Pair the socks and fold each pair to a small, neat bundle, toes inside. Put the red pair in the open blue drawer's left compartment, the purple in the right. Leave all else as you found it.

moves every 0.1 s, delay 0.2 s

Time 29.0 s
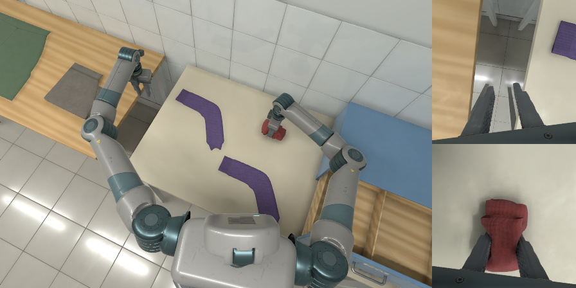C567 R572817399500600500453500412030e624744332 L414792439500600500599500488036e397728355

R500477499
R501465499
R501453499
R501448498
R500453498e503474506
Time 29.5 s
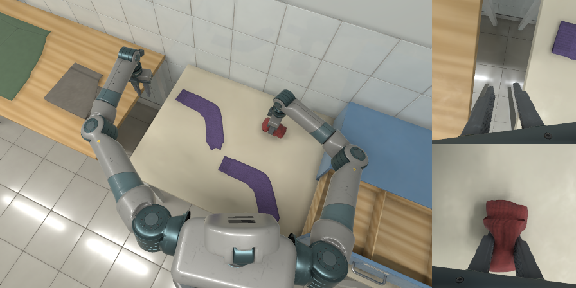C567 R572809400500600500453500412030e625741332 L414792439500600500599500488036e397728355

R500463498
R501478499
hold
hold
hold
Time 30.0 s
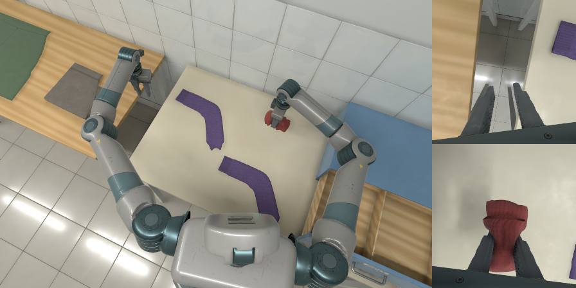C567 R572792399500600500453500412030e627732334 L414792439500600500599500488036e397728355

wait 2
B499501498
B498503496
B498505494
B497506493
B496506491
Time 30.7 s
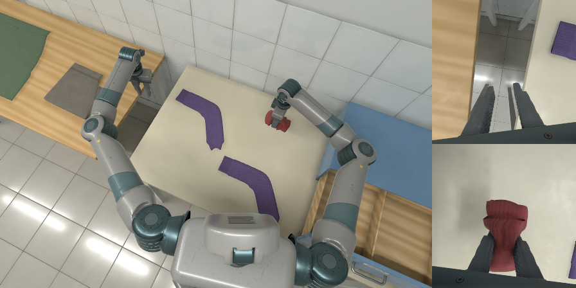C567 R572792399500600500452500412030e627731333 L415792440500600500599500488036e397728356

B496507490
B496508489
B495509488
B494509487
B495509487
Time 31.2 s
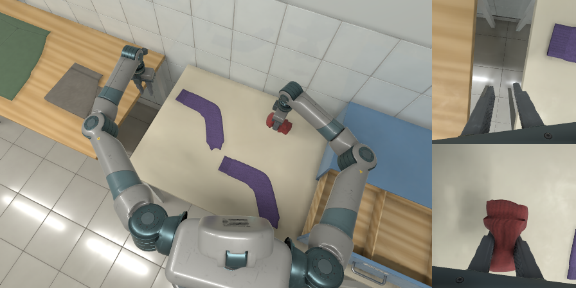C567 R574792396500600500449500414030e626731329 L417792441500600500599500484036e397728358

B495509487
B495509487
B495509488
B495509488
B495508489
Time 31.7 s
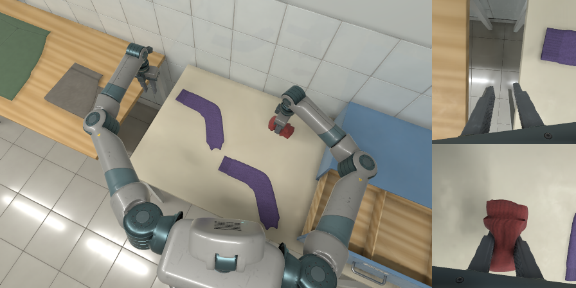C567 R576792391500600500445500416030e625732321 L422792444500600500598500480036e397728362

B496507490
B497506492
B497505493
B498504494
B498503496
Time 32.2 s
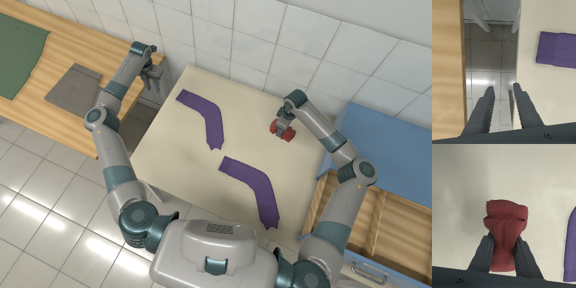C567 R577792387500600500442500418030e624731316 L425792446500600500597500476036e398728365

hold
B497504494
B492514480
B485528461
B480540447
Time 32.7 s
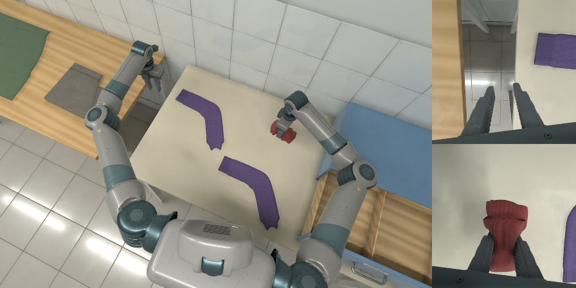C567 R578792386500600500441500419030e623731313 L427792447500600500597500474036e398728366

B477546439
R497498499 B476546440
B479539447
B486528462
B494513480
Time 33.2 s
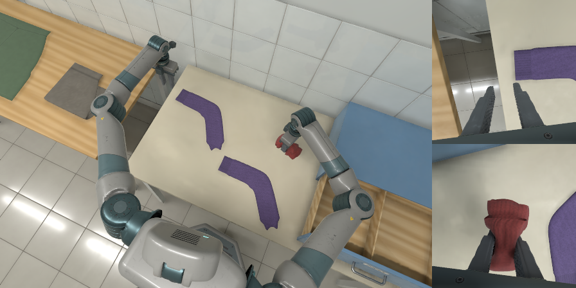C567 R581792366500600500427500431030e613731287 L444792454500600500590500457036e402728380

hold
hold
hold
hold
hold
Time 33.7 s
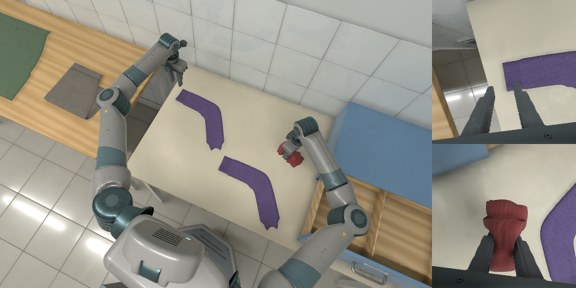C567 R583793359500600500422500437030e609732277 L453792456500600500587500451036e405728385

hold
hold
hold
hold
hold
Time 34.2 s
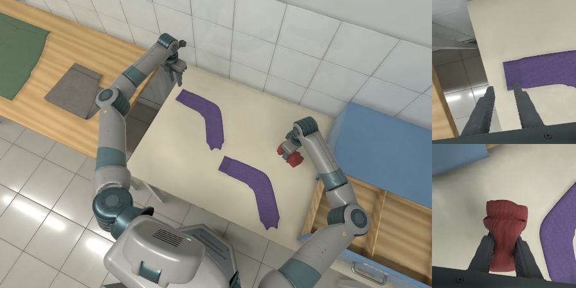C567 R583792359500600500423500437030e608732277 L452792456500600500587500451036e404728385

hold
hold
R501498498
R505493493500499500500
R511486486500498500500
R522476473500495500500
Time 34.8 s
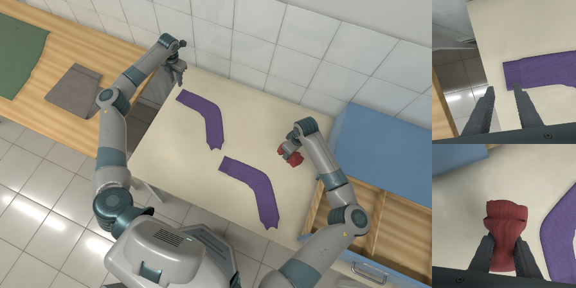C567 R583792359500600500423500437030e609732277 L452792456500600500587500451036e404728385

R532468461500493500500
R543468449501490500500
R549473440500488501500
R552484436500488501500
R553491435499488501500e526491435
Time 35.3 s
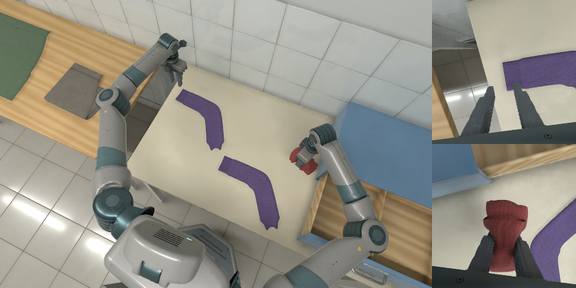C567 R593782347500600500428501431030e617727266 L453792456500600500587500451036e404728385

R553497435499488500500
R553499436499487500500
R553500436500487500500
R552499437500487500500
R548499441500489500500
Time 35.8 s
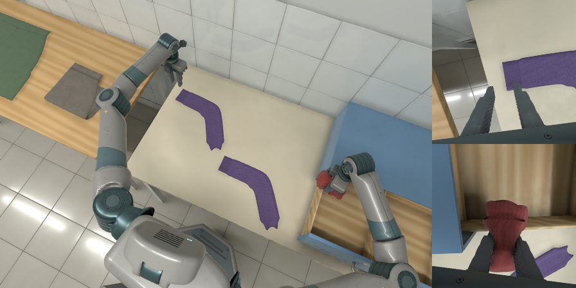C567 R619779317500600500444500417030e629723236 L453792456500600500587500451036e404727385

R541499448499490500500
R531500462499493499500
R520499475500495499500
R510499488
hold
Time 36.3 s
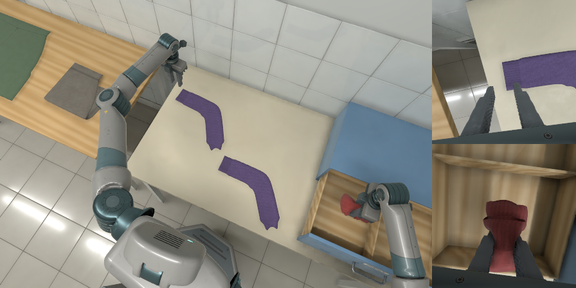C567 R637779295500600500457500410030e632721211 L453792456500600500587500451036e404727385

hold
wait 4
R498499500
hold
hold
hold
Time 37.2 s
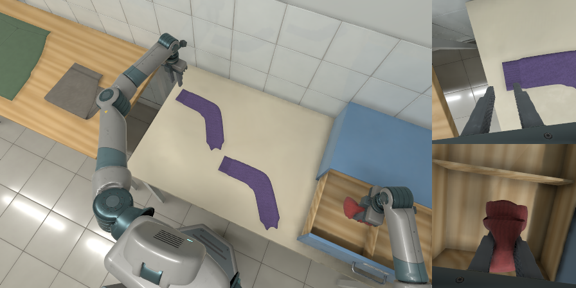C567 R639779293500600500458500409030e632721208 L453792456500600500587500451036e405727385

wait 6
R500508499
R500519499
R500538498e499511502
R499552498
R499559498
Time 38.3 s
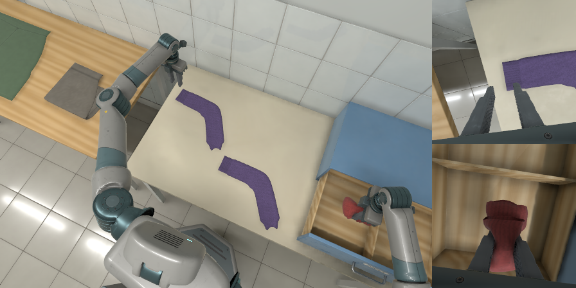C567 R639781293500600500458500409030e632722208 L453792456500600500587500451036e404727385

R500557498
R500547499
R499536499
R499522500
R499511499500500500540
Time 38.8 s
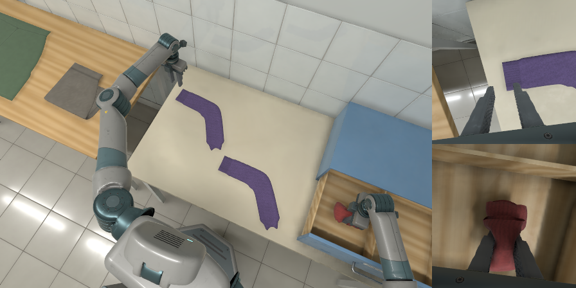C567 R639805292500600500458500409030e630730208 L453792456500600500587500451036e404728385

R500503499500500500540
R499499499500500500540
R500497499500500500540
R499497499500500500540
R500497499500500500521
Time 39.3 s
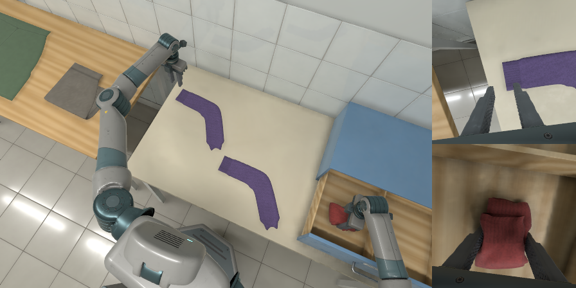C567 R639811293500600500458500409072e630732208 L453792456500600500587500451036e404728385

hold
hold
hold
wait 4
R499490499 L500499498
R499478499 L501499498500500500504
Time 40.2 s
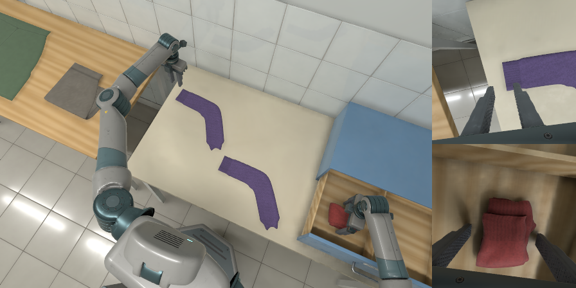C567 R639810293500600500458500409122e630732208 L453792456500600500587500451036e404728385

R499459500 L503501497
R499445500 L504505496500500500504
R498438501e504476503 L506517495
R495440502500499500497 L506529495
R486454508500498500500 L505536496
